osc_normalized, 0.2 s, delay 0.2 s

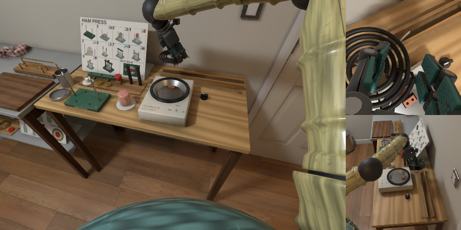R 873 -107 1026, 20 -46 -87, -91 -41 0, 51. Camera 129 -8 1400, 68 -6 -73, -9 -100 0

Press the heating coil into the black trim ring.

[-0.053, 0.044, -0.001, -0.003, -0.001, 0.407, 0.25]
